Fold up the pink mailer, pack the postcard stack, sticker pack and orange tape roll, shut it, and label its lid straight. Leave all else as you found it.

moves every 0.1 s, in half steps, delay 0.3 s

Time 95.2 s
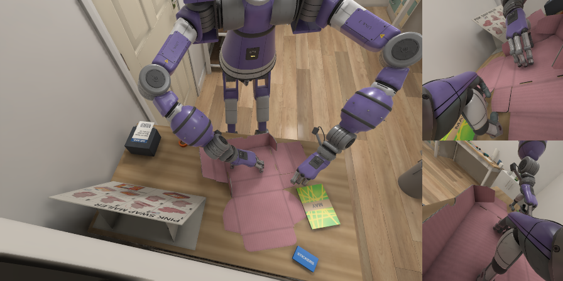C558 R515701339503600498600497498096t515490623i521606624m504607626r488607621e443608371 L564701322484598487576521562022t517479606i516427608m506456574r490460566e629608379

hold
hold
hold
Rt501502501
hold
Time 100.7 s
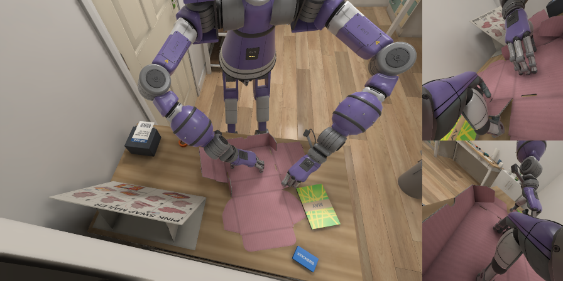C558 R515701339502600498600498498096t516491622i521606624m504606625r488607621e443608371 L554698319481597485576524561023t518479607i516427608m506456574r490460566e628617381

L435504490495500507500
L437520489496498509500t500498499
L447538490494498509500
Rt498501500m499491503 L458548494493500507500t501499499
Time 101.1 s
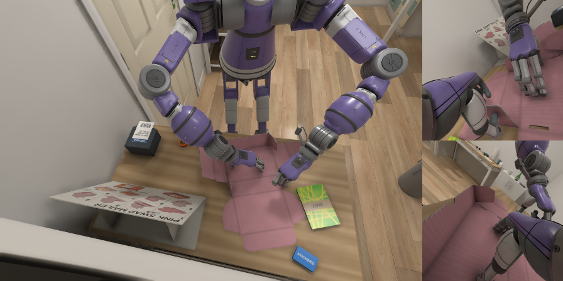C558 R515701339502600498600498498096t516491622i521606624m504606625r488607621e443608371 L541693318476595481574531559023t515480607i516427608m506456574r490460566e624625382

L477536494
L491518496t502499500
hold
L504500499
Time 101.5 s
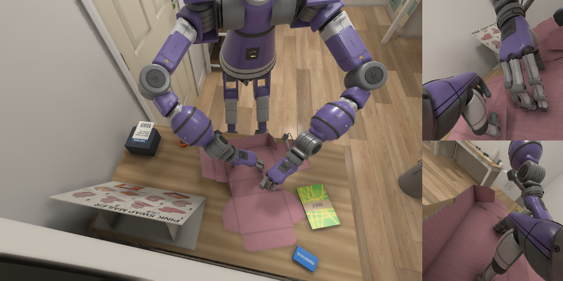C558 R515701339502600498600498498096t516491622i521606624m504606625r488607621e443608371 L532700316472593477573536558022t515479606i516427608m506456574r490460566e618634383

Rm499492504 L524476499
L549450501
L551452503502506498500t500501501
L536474506505514493500
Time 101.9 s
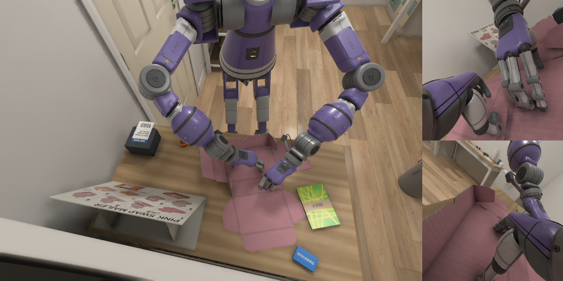C558 R515701339502600498600498498096t516491622i521606624m504606625r488607621e443608370 L534699317472593477573537558021t517478606i516427608m506456574r490460566e618634383

L531488500506518491500
L526498495506518489500
L524504489506516487500
L515510495505518485500e436422453
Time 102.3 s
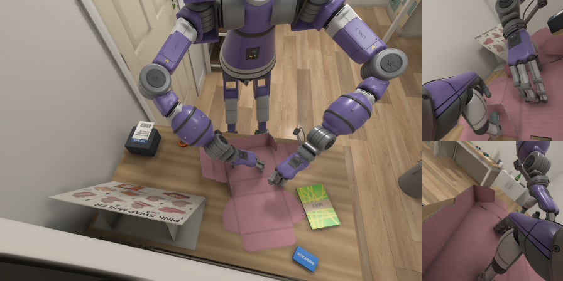C558 R515701339502600498600498498096t515491622i521606624m504606625r488607621e443608371 L541692318473594480577534554022t517479607i516427608m506456574r490460566e624622381

L513510495507522484500e436442463
L511514496509528482500e444464472
L513516495510532480500e456486480
L514518497510532478500e467500488
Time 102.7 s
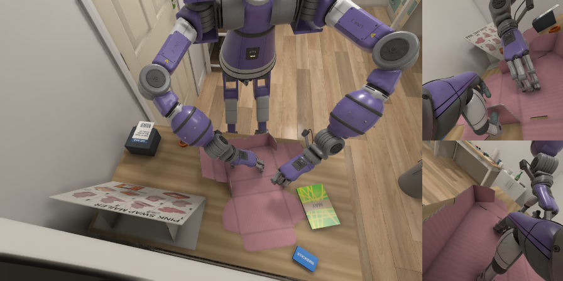C558 R515701339502600498600498498096t515491622i521606624m504607625r488607621e443608371 L546692318479597486586525544022t517479607i516427608m506456574r490460566e615599368

L516518499510530478500e470506489
L516520499510530478500e468510490
L514514497507524484500e474508491
Rm499492503 Le485504495
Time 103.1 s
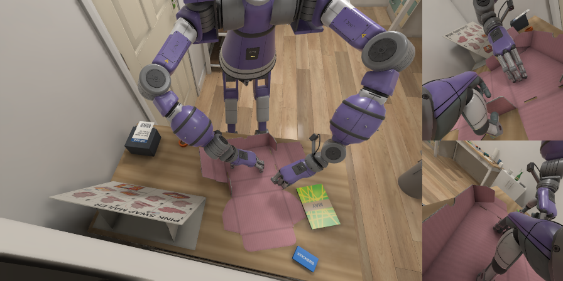C558 R515701339502600498600498498096t515491622i521606624m504606625r488607621e443608371 L549695318491599495596510525022t517479607i516427608m506456574r490460566e605595364

L502504498502502498500
hold
hold
hold
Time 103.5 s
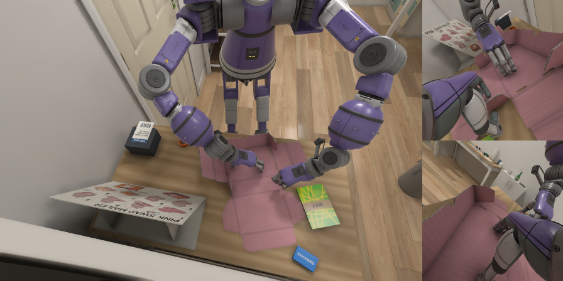C558 R515701339502600498600498498096t515491622i521606624m504606625r488607621e443608371 L552697319500600500599500512022t517479607i516427608m506456574r490460566e600596362

Rt499501500
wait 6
Rm499492504
hold
Rt500501501
hold
hold
hold
hold
hold
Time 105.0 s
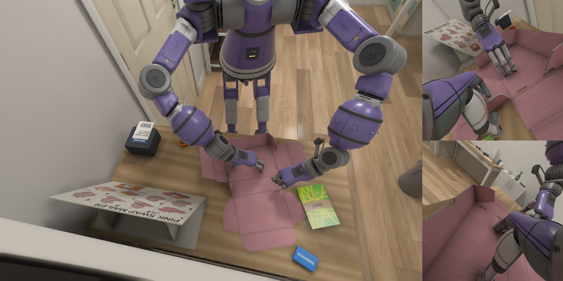C558 R515701339502600498600498498096t515491623i521606624m504606625r488607621e443608371 L551697319500600500599500512022t517479607i516427608m506456574r490460566e600596362

hold
hold
Rm498493504
hold
hold
hold
hold
hold
Rm499493503
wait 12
Rm498494503
hold
hold
hold
hold
hold
Rm499494503
hold
hold
hold
hold
L504504497
L507506497500502500500t500497500i500503500e511508502
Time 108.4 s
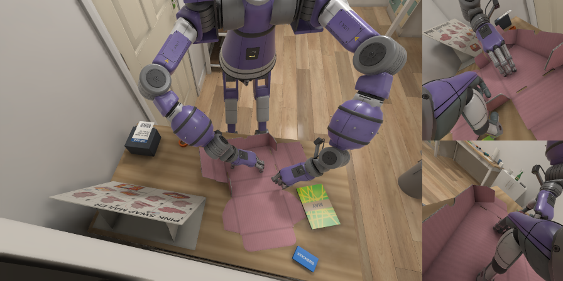C558 R515701339502600498600498498096t515492623i521606624m504606625r488607621e443608370 L551697319500600500599500512022t517479607i516427608m506456574r490460566e600596362

Lt501495500i501505500e511508502
Li501505500
Lt500497500i501505500
Li501505500
Lt500499500i500505500
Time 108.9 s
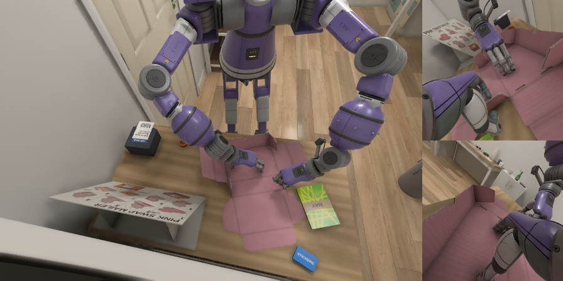C558 R515701339502600498600498498096t516491623i521606624m504606625r488607621e443608370 L552698319500600500599500511017t517476607i517431608m506456574r490460566e601598362

Lt500498500i500505500
Lt500497500i500505500
Rm499495503 Lt500496500i500505500
Lt500496500i500505500
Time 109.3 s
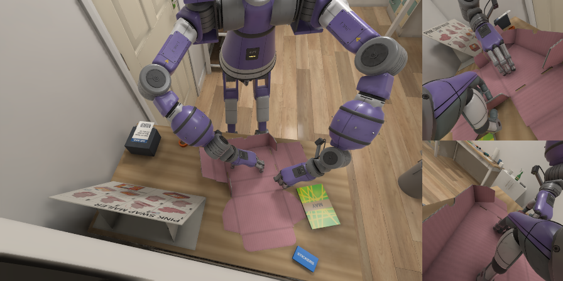C558 R515701339502600498600498498096t516491623i521606624m504606625r488607621e443608370 L552698319500600500599500511011t517473607i518437608m506456574r490460566e602597362

Lt500496500i500505500
Lt500496500i501505500
Lt500496499i501505499
Lt500496499i500505499
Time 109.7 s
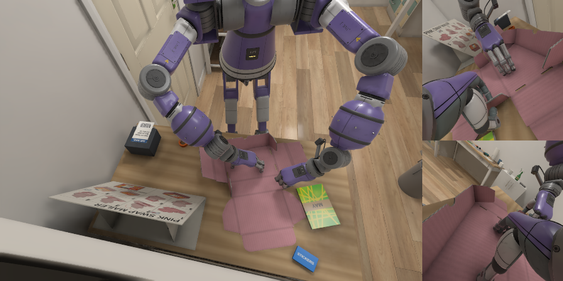C558 R515701339502600498600498498096t516492623i521606624m504606625r488607621e443607370 L552698319500600500599500511003t517468607i518443608m506456574r490460566e602597362

Lt500499500i500501500
Lt501495497i501506496m500500499r500500499
Lt502488492i503512491m500500497r500500497
Lt503483488i504517487
Lt502484490m500500497r500500497
